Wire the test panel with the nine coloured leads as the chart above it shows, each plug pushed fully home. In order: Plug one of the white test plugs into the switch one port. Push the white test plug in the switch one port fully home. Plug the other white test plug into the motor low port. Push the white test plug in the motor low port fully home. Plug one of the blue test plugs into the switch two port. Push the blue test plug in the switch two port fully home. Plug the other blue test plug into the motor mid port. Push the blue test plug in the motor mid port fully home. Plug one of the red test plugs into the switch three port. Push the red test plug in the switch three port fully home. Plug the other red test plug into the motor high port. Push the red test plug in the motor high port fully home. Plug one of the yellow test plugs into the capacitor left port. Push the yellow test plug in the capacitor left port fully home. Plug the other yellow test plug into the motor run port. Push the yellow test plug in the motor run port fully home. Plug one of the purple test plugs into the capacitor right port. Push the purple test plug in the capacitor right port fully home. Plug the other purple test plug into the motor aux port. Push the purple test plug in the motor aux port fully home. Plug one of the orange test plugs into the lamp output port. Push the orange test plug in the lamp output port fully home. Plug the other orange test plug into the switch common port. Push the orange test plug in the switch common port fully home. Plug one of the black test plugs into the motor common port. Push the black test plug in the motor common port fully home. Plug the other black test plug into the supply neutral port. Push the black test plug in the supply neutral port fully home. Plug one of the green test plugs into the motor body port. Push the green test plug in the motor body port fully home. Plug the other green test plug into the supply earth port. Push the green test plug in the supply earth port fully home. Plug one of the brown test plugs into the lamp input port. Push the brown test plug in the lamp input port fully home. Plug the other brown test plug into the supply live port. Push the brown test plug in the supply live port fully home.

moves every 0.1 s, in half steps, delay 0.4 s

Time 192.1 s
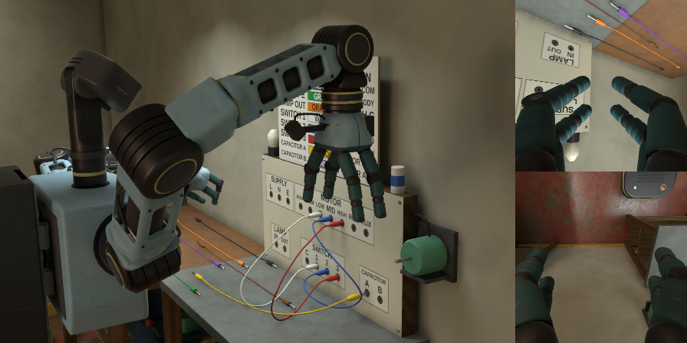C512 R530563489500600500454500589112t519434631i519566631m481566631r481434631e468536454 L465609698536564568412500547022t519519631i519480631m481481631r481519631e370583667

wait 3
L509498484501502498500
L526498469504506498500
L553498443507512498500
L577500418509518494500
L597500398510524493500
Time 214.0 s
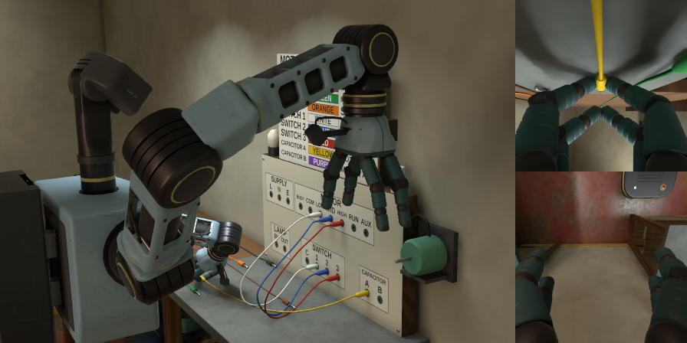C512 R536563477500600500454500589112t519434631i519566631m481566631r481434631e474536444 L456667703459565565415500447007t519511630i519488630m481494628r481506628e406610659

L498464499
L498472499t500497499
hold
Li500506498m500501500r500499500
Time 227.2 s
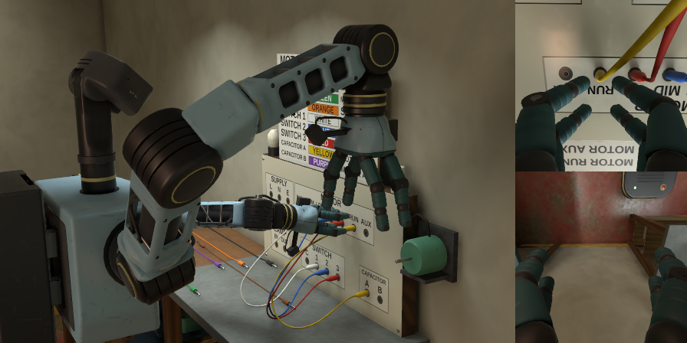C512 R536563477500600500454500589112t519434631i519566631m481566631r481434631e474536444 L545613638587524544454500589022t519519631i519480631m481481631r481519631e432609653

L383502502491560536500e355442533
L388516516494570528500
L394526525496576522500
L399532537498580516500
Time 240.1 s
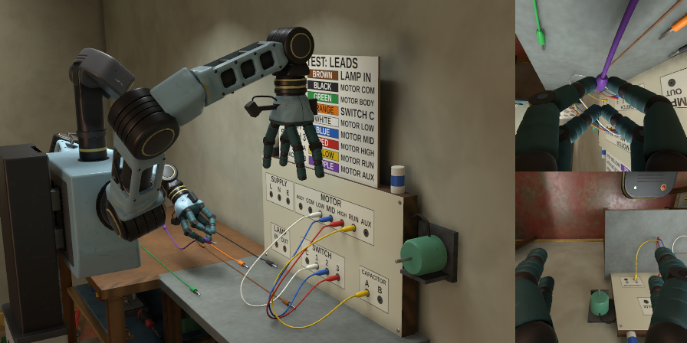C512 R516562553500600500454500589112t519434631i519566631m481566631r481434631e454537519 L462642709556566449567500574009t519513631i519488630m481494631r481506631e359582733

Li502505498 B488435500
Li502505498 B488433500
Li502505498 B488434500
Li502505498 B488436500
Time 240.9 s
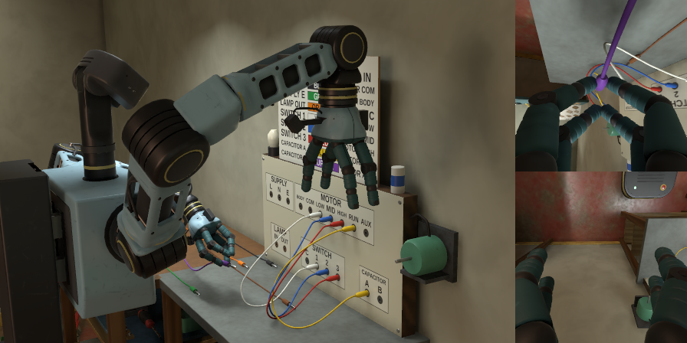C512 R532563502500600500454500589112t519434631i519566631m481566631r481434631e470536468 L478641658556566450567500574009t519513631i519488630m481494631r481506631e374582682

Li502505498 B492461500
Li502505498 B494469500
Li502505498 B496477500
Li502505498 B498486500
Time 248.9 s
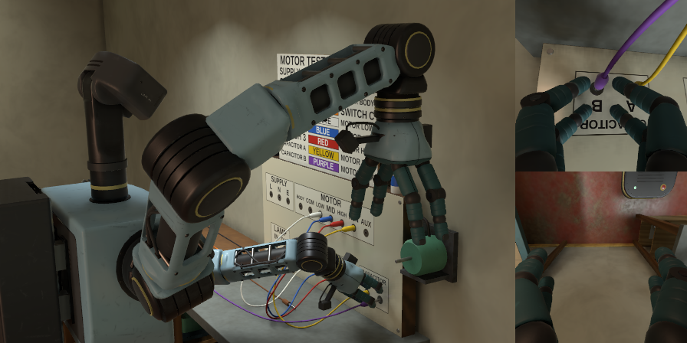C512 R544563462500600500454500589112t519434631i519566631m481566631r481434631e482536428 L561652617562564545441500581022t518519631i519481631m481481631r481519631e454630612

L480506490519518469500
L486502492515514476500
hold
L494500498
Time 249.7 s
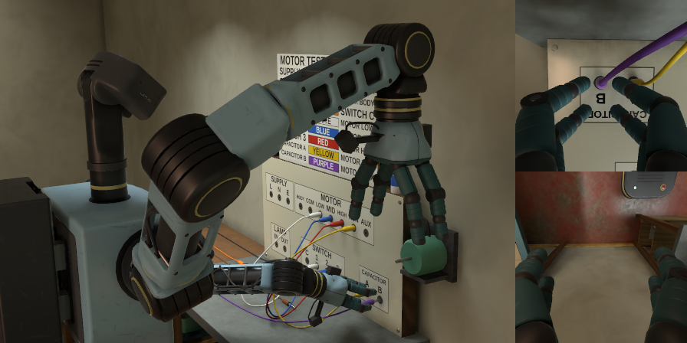C512 R544563462500600500454500589112t519434631i519566631m481566631r481434631e482536428 L558653615582538543454500589022t518519631i519481631m481481631r481519631e441636616

L487500498506500485500
L487502498508500483500t500495500m500505500r500495500
L490500497509500482500t500495500i500504500m500505500r500495500
L494500498506500485500t500495500m500505500r500495500
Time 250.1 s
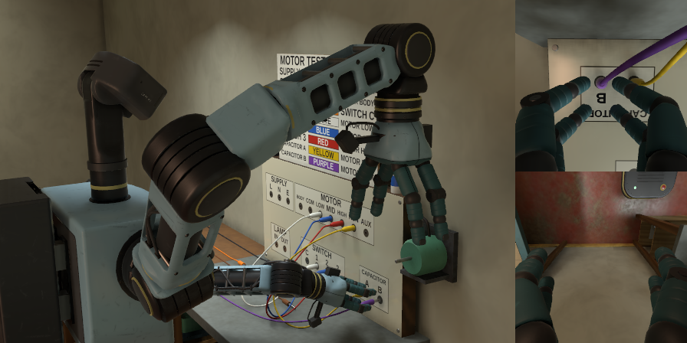C512 R544563462500600500454500589112t519434631i519566631m481566631r481434631e482536428 L558653615582537543454500589022t518519631i519481631m481481631r481519631e440637617

L494500498507500488500t500495500i500504500m500505500r500495500
L496500499506500489500t500495500i500504500m500505500r500495500
Lt501500500m500505500r500495500
Lt500501500i500499500m500505500r500495500
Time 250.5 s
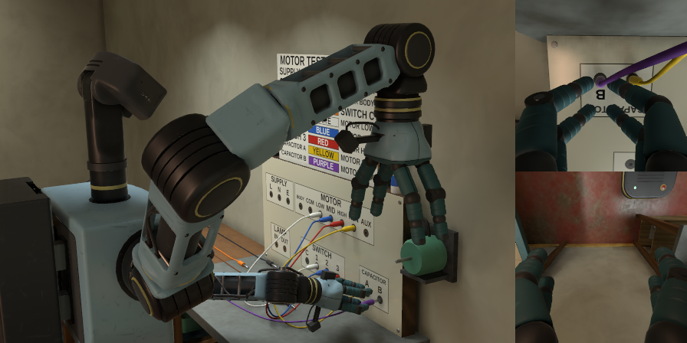C512 R544563462500600500454500589112t519434631i519566631m481566631r481434631e482536428 L557653615585529544454500589012t518513631i519485631m481487631r481513631e437638616

Lt500490495i500514494m500513493r500487493
L497500500501500498500t500479489i500528485m500526483r500474483
Lt500473483i500537474m500535472r500465472
Lt500475484
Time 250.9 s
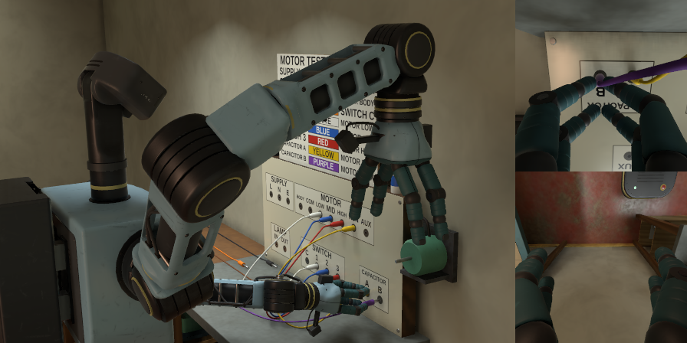C512 R544563462500600500454500589112t519434631i519566631m481566631r481434631e482536428 L556653614587522545454500589006t519509632i519487631m481492631r481508631e436640615

Lr500467474
Lm500533474
hold
L499498502
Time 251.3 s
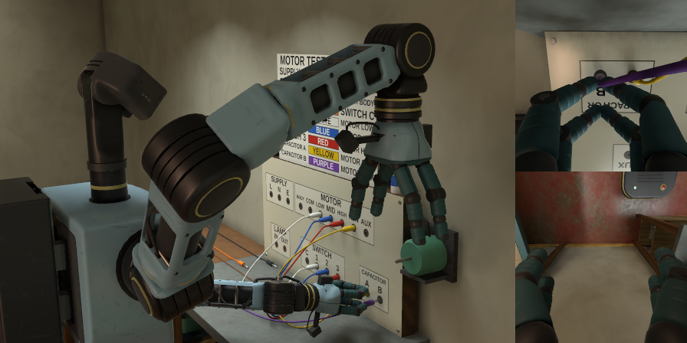C512 R544563462500600500454500589112t519434631i519566631m481566631r481434631e482536428 L556653614587521545454500589001t519507630i519489630m481495630r481505630e436640615

L503496502
L509496504
L512496507
L516496509
L519498512
L519500512
L517498510
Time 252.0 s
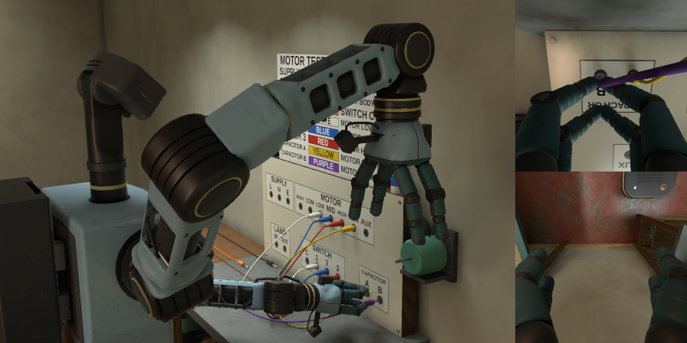C512 R544563462500600500454500589112t519434631i519566631m481566631r481434631e482536428 L557653614587521545454499589001t519507630i519490630m481495630r481505630e436640615

L522498514
L526500515
L528500516
L525500514
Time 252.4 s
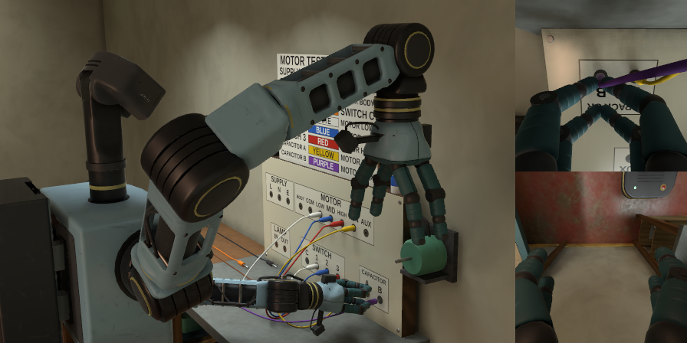C512 R544563462500600500454500589112t519434631i519566631m481566631r481434631e482536428 L558652615587521545454499589001t519507630i519490630m481495630r481505630e438639614

L519498512
L517500510
L512500507t500478487i500532479m500530477r500470477
L505500504t500491495i500518491m500514490r500486490
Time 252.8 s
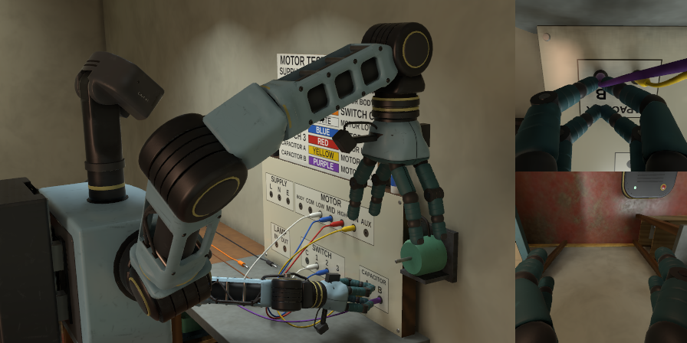C512 R544563462500600500454500589112t519434631i519566631m481566631r481434631e482536428 L561652617587521545454499589001t519507630i519490630m481495630r481505630e440638614

L499500502t500506500i500498499m500494499r500506499
L497500500t500511501i500491501m500486501r500514501
Lt500512502i500489502
Lt500509502i500490502
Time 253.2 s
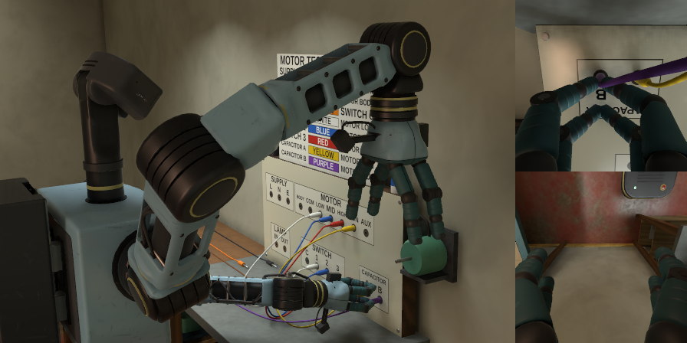C512 R543562462500600500454500589112t519434631i519566631m481566631r481434631e482536428 L561652617587522545454499589001t519507630i519490630m481495630r481505630e441638614

Lt500503501i500496501
Lt500499500i500499500
Li500501500
L497500500
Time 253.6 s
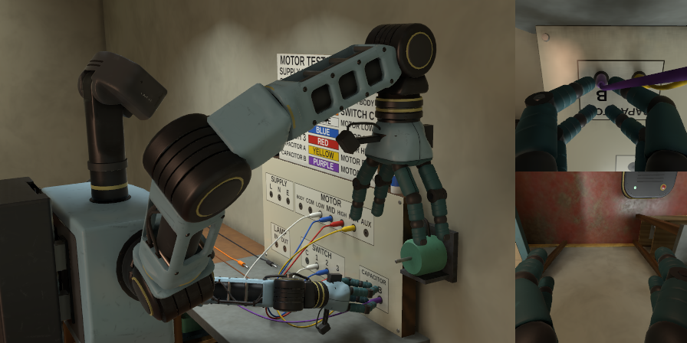C512 R545563462500600500454500589112t519434631i519566631m481566631r481434631e482536428 L562653617587521545454499589017t519517630i519484630m481485630r481515630e440639614

hold
Le509478524
Le519456544
Le528440556
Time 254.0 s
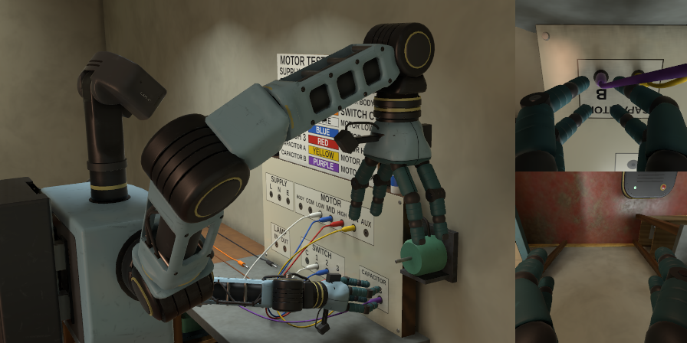C512 R544563462500600500454500589112t519434631i519566631m481566631r481434631e482536428 L561652617587521545454499589023t519519631i519480631m481481631r481519631e440639614

Le532432554
Le534428548
Le536424542
Le539422535
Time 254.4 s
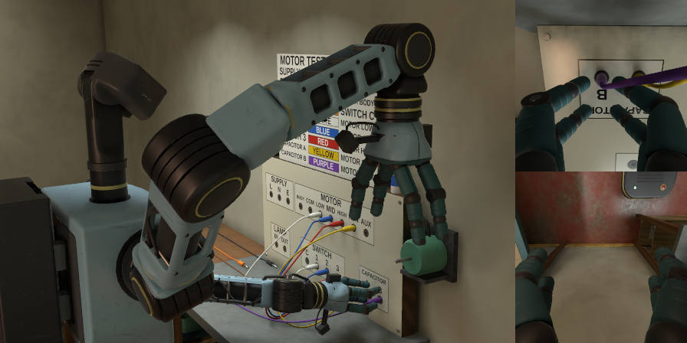C512 R544563462500600500454500589112t519434631i519566631m481566631r481434631e482536428 L561652616587521545454500589022t519519631i519481631m481481631r481519631e441636617

Le530438523
hold
hold
hold
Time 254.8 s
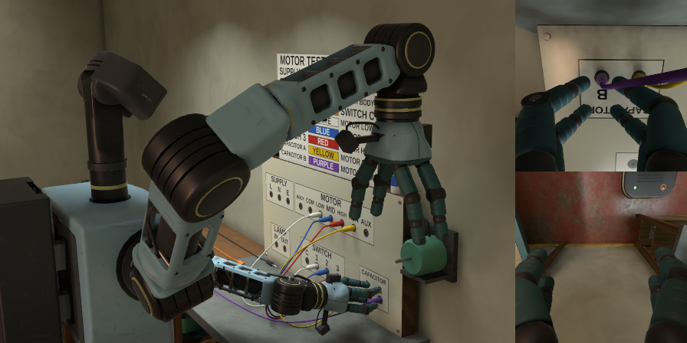C512 R544563462500600500454500589112t519434631i519566631m481566631r481434631e482536428 L561652616587520545454500589022t519519631i519481631m481481631r481519631e446625625

hold
hold
L493498500
L488496496
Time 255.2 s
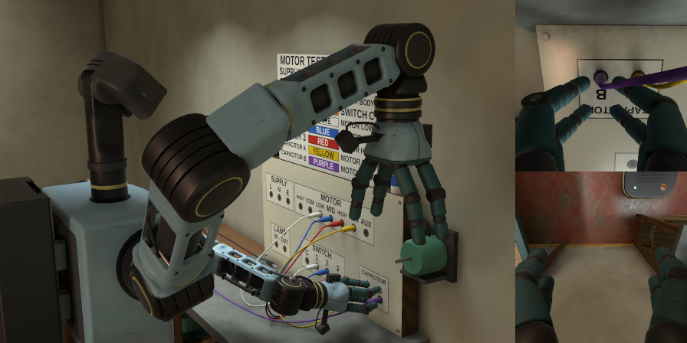C512 R544563462500600500454500589112t519434631i519566631m481566631r481434631e482536428 L561652617587520545454500589022t519519631i519481631m481481631r481519631e450617628

L474490488496500505500
L460482480493500510500
L443468469488500519500
L431456462485498529500e480466533
L420444460482498537500e482456534
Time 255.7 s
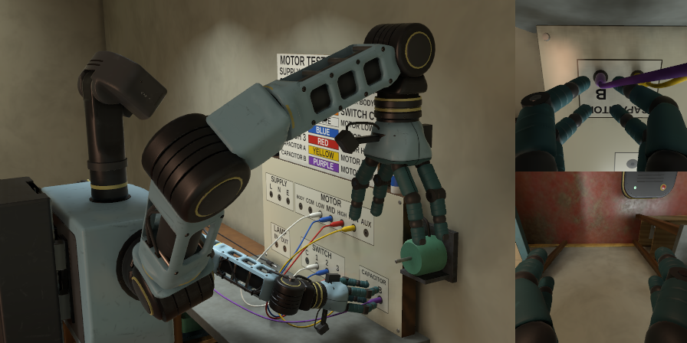C512 R544563462500600500454500589112t519434631i519566631m481566631r481434631e482536428 L560652616587521545454500589022t519519631i519481631m481481631r481519631e449617628

L415434460480498540500e484454531
L409424464480496540500e485452529
L405418470479494537500e486454525
L402418486482492534500e481452526
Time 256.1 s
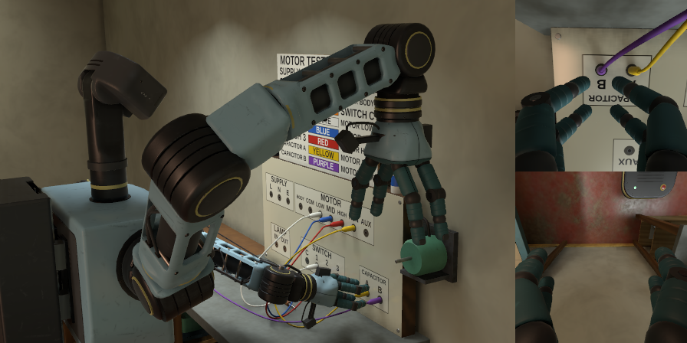C512 R544563462500600500454500589112t519434631i519566631m481566631r481434631e482536428 L552648612584531544454501589022t519519631i519481631m481481631r481519631e446614632

L401424508484488531500
L401432535486486525500
L401442558489484522500
L402450576488482519500
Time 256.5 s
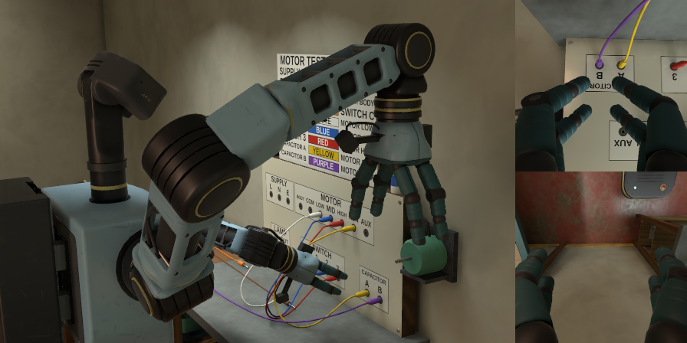C512 R544563462500600500454500589112t519434631i519566631m481566631r481434631e482537428 L538637606575553540452501588022t519519631i519481631m481481631r481519631e443607638

L404458588490478517500
L406470597492472514500
L407486603493466510500
L411500608495460506500
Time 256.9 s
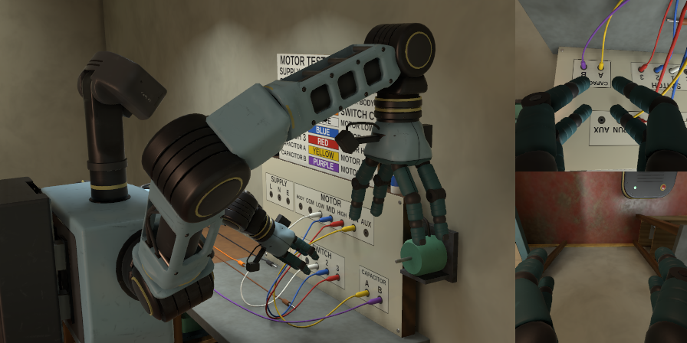C512 R544563462500600500454500589112t519434631i519566631m481566631r481434631e482536428 L522626609563567539446501584022t519519631i519481631m481481631r481519631e435600643

L413510612496456505500
L414514613498454503500
L415520612498452503500
L416526607500448503500
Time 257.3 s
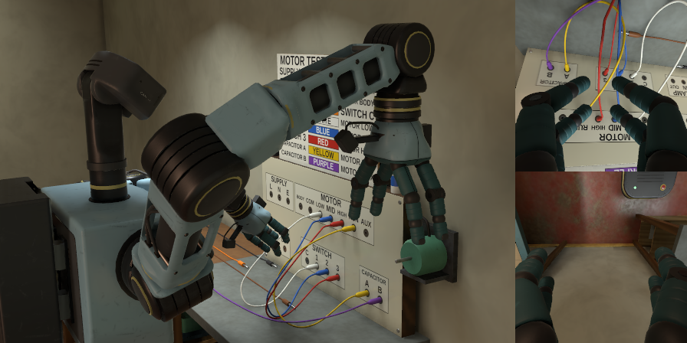C512 R544563462500600500454500589112t519434631i519566631m481566631r481434631e482536428 L506621624552574543435501576022t519519631i519481631m481481631r481519631e419594647

L417534603503444502500
L422544596507440500500
L424552590510436500500
L426558587513434500500
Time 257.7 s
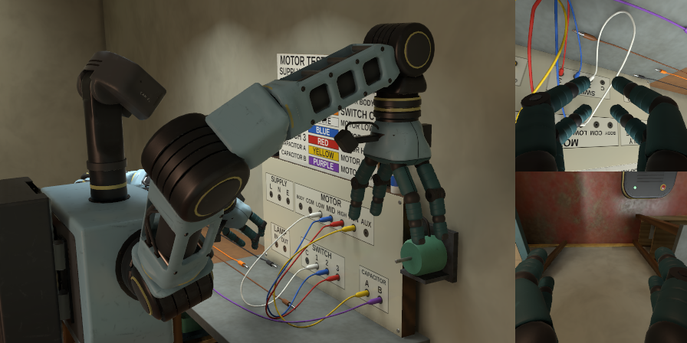C512 R544563462500600500454500589112t519434631i519566631m481566631r481434631e482536428 L492623643538576553418501558022t519519631i519481631m481481631r481519631e402591647

L429562584513432500500
L431564581516432499500
L436564577514432501500
L449566564513436500500e538526506
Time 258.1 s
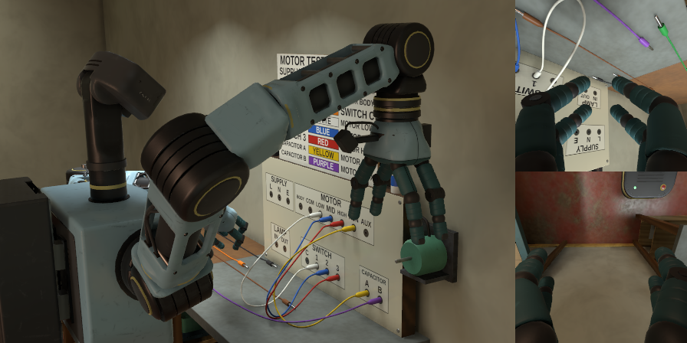C512 R544563462500600500454500589112t519434631i519566631m481566631r481434631e482536428 L478630660518575564404499528022t519519631i519481631m481481631r481519631e395589645

L463570552512438501500
L482570537509444502500
L495566524509450502500
L502552511506462502500
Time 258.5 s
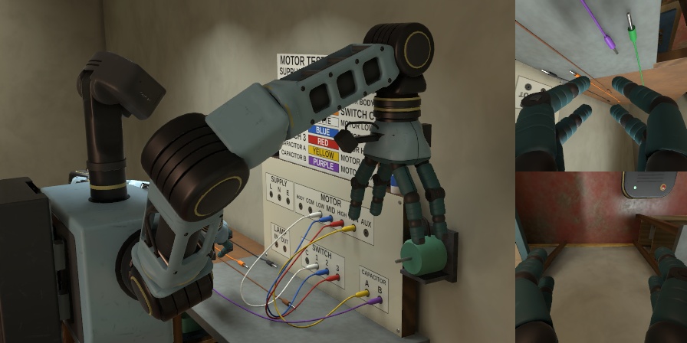C512 R544563462500600500454500589112t519434631i519566631m481566631r481434631e482536428 L466640674492570571401499490022t519519631i519481631m481481631r481519631e396592645

L503538502504474501500
L500522500
hold
hold
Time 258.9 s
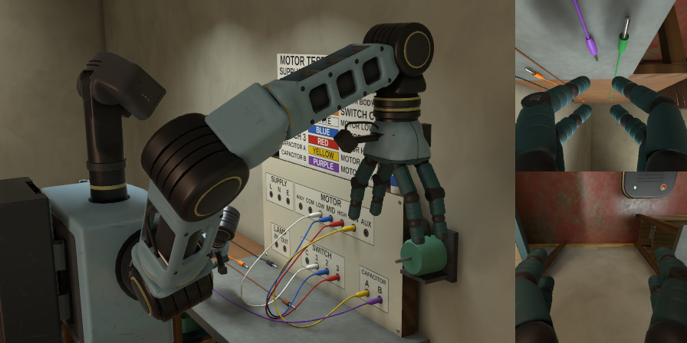C512 R544563463500600500454500589112t519434631i519566631m481566631r481434631e482536428 L461652682468566568409499457022t519519631i519481631m481481631r481519631e405598646

hold
hold
hold
hold
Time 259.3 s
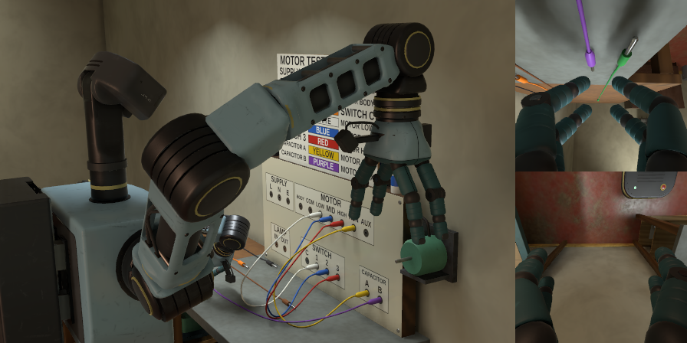C512 R544563462500600500454500589112t519434631i519566631m481566631r481434631e482536428 L462657682460564565415500447022t519519631i519481631m481481631r481519631e410601646

L501498498
hold
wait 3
L499508504
L500516513
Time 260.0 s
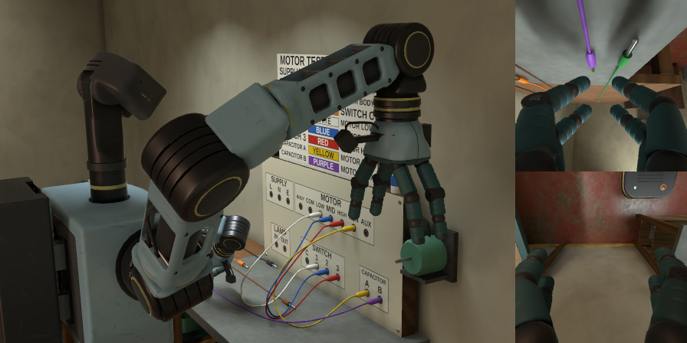C512 R544563462500600500454500589112t519434631i519566631m481566631r481434631e482536428 L462657682460564565415500448022t519519631i519481631m481481631r481519631e410601646

L502530524
L503540530
L502544527
L500540517t500497500i500504500m500503500r500497500
L498530509t500496499i500505499m500504499r500496499
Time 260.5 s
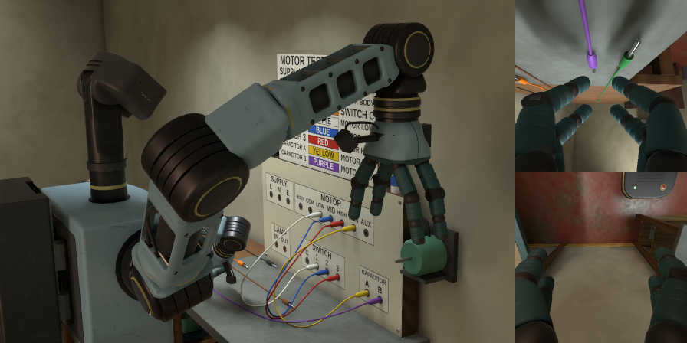C512 R544563462500600500454500589112t519434631i519566631m481566631r481434631e482536428 L462658683460564565415500447022t519519631i519481631m481481631r481519631e411602646

L498518503t500497500i500503500m500503500r500497500
Lt500497499i500505499m500504499r500496499
L497506500t500494498i500509497m500509497r500492497
Lt500492497i500513495m500511496r500489496
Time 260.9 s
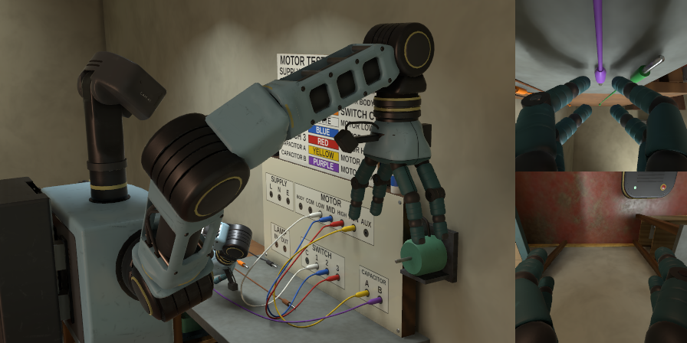C512 R544563463500600500454500589112t519434631i519566631m481566631r481434631e482536428 L463665688459564565415500447021t519518631i519481631m481482631r481518631e413604645

Lt500493497i500512495m500510496r500490496
Lt500493497i500512495m500507497r500492497
L497502498t500493498m500505498
L497498498
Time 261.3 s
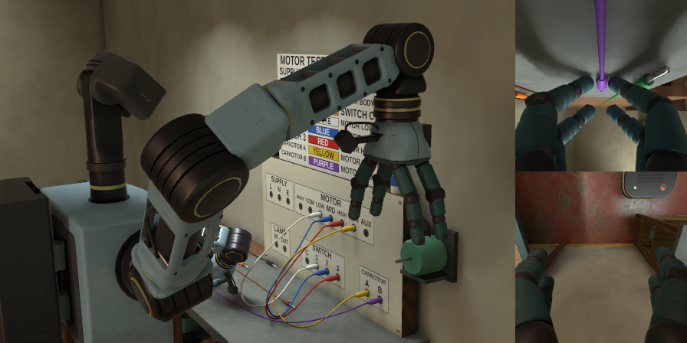C512 R544563462500600500454500589112t519434631i519566631m481566631r481434631e482536428 L463667688460564565415500447012t519514630i519485630m481487630r481513630e413605645

L497490498
L497478500
L497466500t500494498i500510497m500503499r500497499
L498460499t500497499i500505499m500499501r500501501
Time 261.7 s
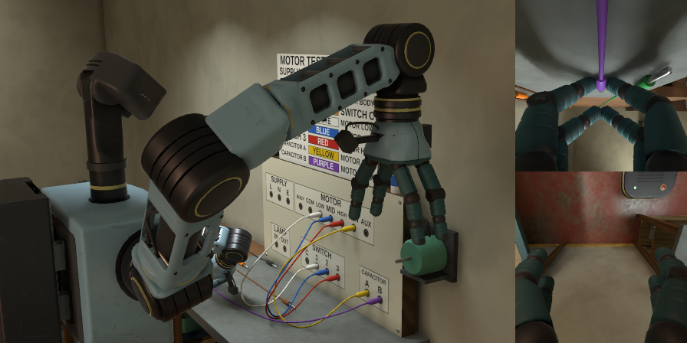C512 R544563462500600500454500589112t519434631i519566631m481566631r481434631e482536428 L463667688460564565415501447007t518511629i519488629m481494627r481506627e413605645

L498458499t500498500i500504500m500498502r500502502
L498464499500498500500i500504499m500498501
L498472499i500506498m500500501
Lt500496499m500501500r500499500
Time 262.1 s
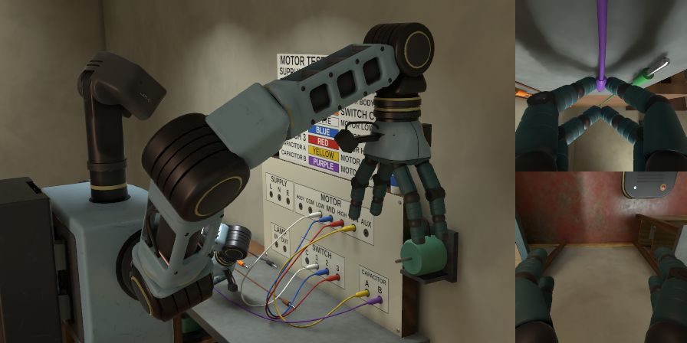C512 R544563463500600500454500589112t519434631i519566631m481566631r481434631e482536428 L462664688460564565415500448007t518511630i519488629m481494627r481506627e412604645

hold
hold
hold
L500486497500504500500
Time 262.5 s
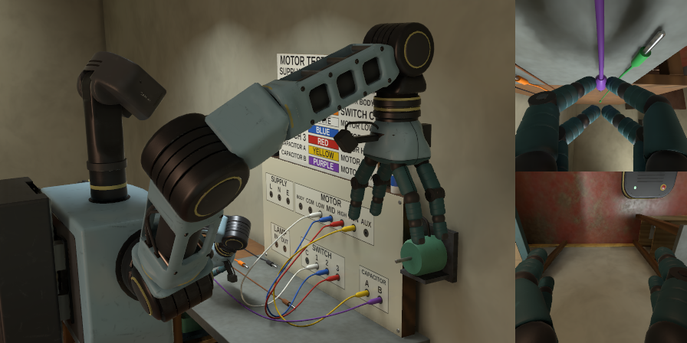C512 R544563462500600500454500589112t519434631i519566631m481566631r481434631e482536428 L463658688460565565415500447008t518512631i519487631m481492629r481508629e411602646

L499470494500510500500
L503444490500522500500
L506422482500532500500
L520406470498542499500t500495498i500507498m500502499r500498499
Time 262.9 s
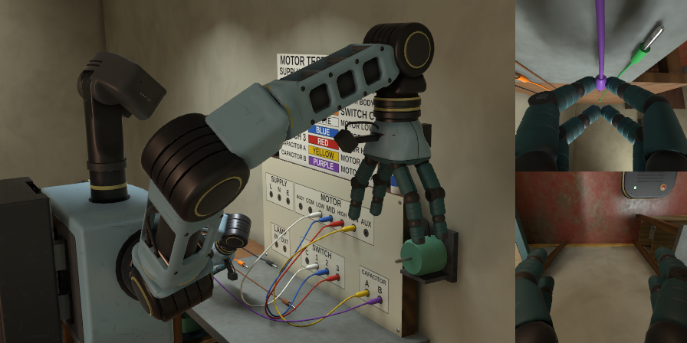C512 R544563462500600500454500589112t519434631i519566631m481566631r481434631e482536428 L463657688459564565415500447008t518512631i519487630m481492629r481508629e411602646

L533400457498550499500t500494498i500509497m500503499r500497499
L548402443500556500500i500510496m500505498r500496498
L558406433502560501500t500493498i500512496m500506498r500495498
L568412426502562501500t500492497i500513495m500506497r500493497
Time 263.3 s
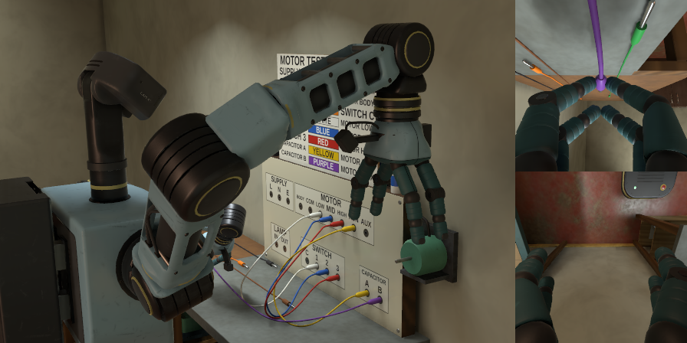C512 R544563463500600500454500589112t519434631i519566631m481566631r481434631e482536428 L464648686468565569409500459008t518512631i519487630m481492629r481508629e407599646

L575420421500562500500t500491496i500514494m500507496r500492496
L581428413500562500500e519486504
L587436408500562500500t500491496i500515494m500508497
L591442403500562500500r500492497
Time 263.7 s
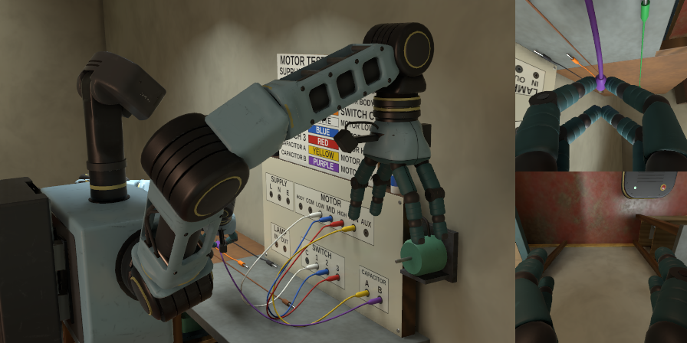C512 R544563462500600500454500589112t519434631i519566631m481566631r481434631e482536428 L473632677492565576401500490007t518511631i519488631m481494629r481507629e401593646

L593448400500562500500
L596454397500562500500
L596460397500560500500
L598468396498558499500
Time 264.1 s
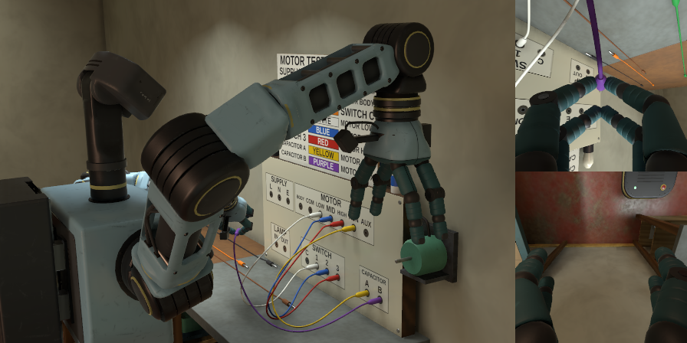C512 R544563462500600500454500589112t519434631i519566631m481566631r481434631e482536428 L487620663519565574403500524006t518510630i519488631m481494628r481506628e403591647

L599474399500556497500e571500496
L598482404500552497500
L596488412501546498500
L596494420500542500500
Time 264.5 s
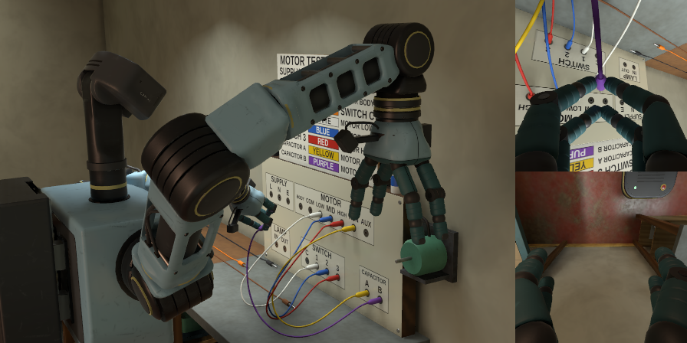C512 R544563462500600500454500589112t519434631i519566631m481566631r481434631e482536428 L503613647542565563417499556006t518510630i519488631m481494629r481506629e413592648

L595500431498536499500
L591506446498530499500
L588512464498524499500
L580514483498518499500
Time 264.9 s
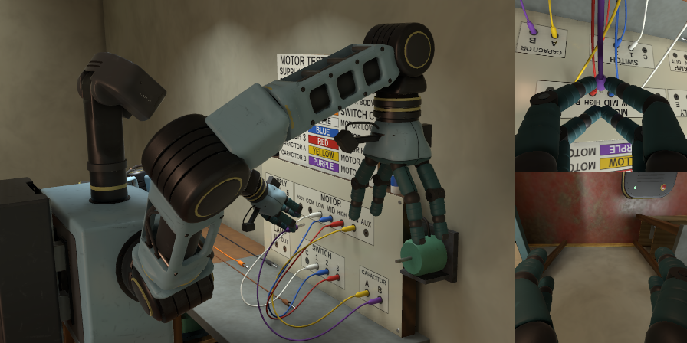C512 R544563462500600500454500589112t519434631i519566631m481566631r481434631e482537428 L520610631558565549436499577006t518510630i519488631m481494629r481506629e425592646

L573514500500512497500
L562512511
L551510519
L537508518
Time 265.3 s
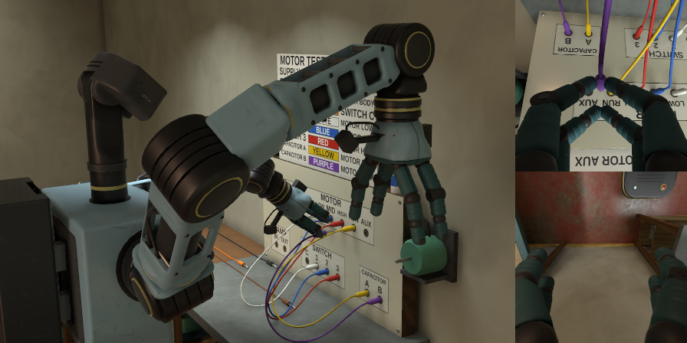C512 R544563462500600500454500589112t519434631i519566631m481566631r481434631e482537428 L536612623565566539449500586006t518510630i519488631m481494629r481506629e437594643

L525506514
L514504508
L505500504500500500500t500494498i499511495m500504498r500496498
Lt500497499i499507497m500500499r500500499
